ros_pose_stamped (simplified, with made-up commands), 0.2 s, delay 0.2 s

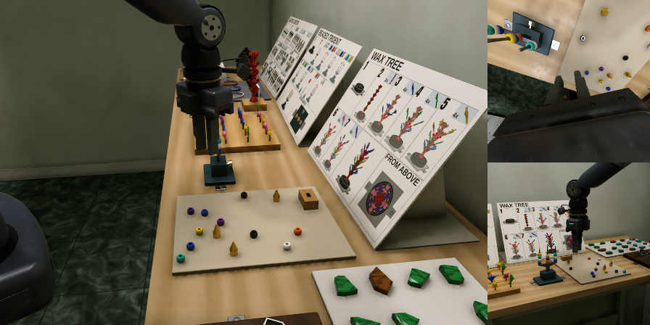R 489 -16 125, 0 0 -100, 11 -99 0, 24. Base. Camera 102 -608 420, 57 70 -43, 77 -63 -1
pose: {position: {x: 0.4892, y: -0.0164, z: 0.1249}, orientation: {x: -0.999, y: -0.054, z: -0.001, w: 0.000}}
gripper: {position: 0.0243}
base: {forward: 0.0000, left: 0.0000, turn_left: 0.000}

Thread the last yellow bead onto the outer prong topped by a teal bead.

pose: {position: {x: 0.4287, y: -0.0810, z: 0.0804}, orientation: {x: -0.999, y: 0.036, z: -0.002, w: 0.001}}
base: {forward: 0.0002, left: 0.0000, turn_left: 0.000}
